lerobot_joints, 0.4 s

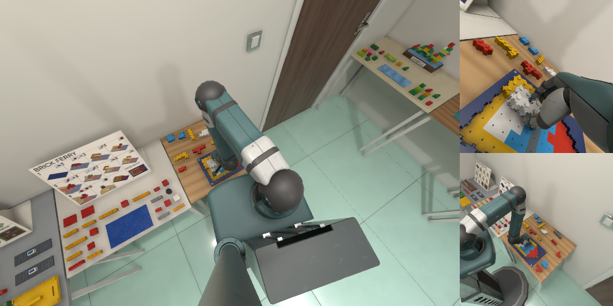R joints -19 77 127 -63 5, 388 133 46, 2 6 -100, 97 26 3, 38, tips 14 20 124, 22 73 126, 3 73 127. Torso joints 825. Base. Camera -2 157 994, 40 -11 -91, -27 -96 0
{"j1.pos": -19.1, "j2.pos": 76.9, "j3.pos": 126.7, "j4.pos": -62.6, "j5.pos": 5.3, "grip.pos": 40, "thumb_x.pos": 14.4, "thumb_y.pos": 19.8, "thumb_z.pos": 124.4, "index_x.pos": 22.1, "index_y.pos": 72.9, "index_z.pos": 126.5, "middle_x.pos": 3.4, "middle_y.pos": 72.9, "middle_z.pos": 126.7, "t1.pos": 824.9, "forward.pos": 0.0, "left.pos": 0.0, "turn_left.pos": 0.0}

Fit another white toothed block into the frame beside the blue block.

{"j1.pos": -19.5, "j2.pos": 77.1, "j3.pos": 126.5, "j4.pos": -62.3, "j5.pos": 4.9, "grip.pos": 24, "thumb_x.pos": 14.7, "thumb_y.pos": 30.6, "thumb_z.pos": 122.5, "index_x.pos": 21.9, "index_y.pos": 70.8, "index_z.pos": 126.2, "middle_x.pos": 3.9, "middle_y.pos": 66.0, "middle_z.pos": 124.9, "t1.pos": 824.8, "forward.pos": 0.1, "left.pos": 0.0, "turn_left.pos": 0.0}
